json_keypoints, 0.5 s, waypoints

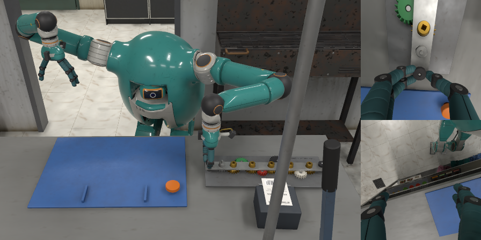R 301 -319 211, 0 0 -100, 0 100 0, 126, tips 0 -75 146, 12 74 147, -12 74 147. L 458 321 54, -1 0 -100, 96 27 -1, 17, tips 0 17 145, 12 -18 146, -12 -16 146. Base. Camera 1439 471 902, -80 -21 -56, -25 97 0
{"right": {"points": [300.1, -318.7, 330.9, 300.6, -391.9, 211.0, 300.5, -245.8, 210.8], "thumb": [0.0, -74.9, 145.6], "index": [11.5, 73.7, 146.7], "middle": [-11.5, 73.7, 146.7]}, "left": {"points": [459.2, 321.6, 174.4, 476.3, 326.2, 54.3, 440.4, 316.1, 54.6], "thumb": [0.0, 17.4, 145.2], "index": [11.5, -18.0, 146.3], "middle": [-11.5, -16.1, 146.2]}, "base": [0.0, 0.0, 0.000]}

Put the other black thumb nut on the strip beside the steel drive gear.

{"right": {"points": [300.4, -319.1, 330.8, 300.8, -392.2, 210.8, 300.8, -246.1, 210.7], "index": [11.5, 73.6, 146.8], "middle": [-11.5, 73.6, 146.8]}, "left": {"points": [456.8, 316.9, 173.4, 463.4, 308.6, 53.3, 449.2, 325.2, 53.4], "thumb": [0.0, 10.1, 142.7], "index": [11.5, -9.9, 144.2], "middle": [-11.5, -12.6, 145.1]}}
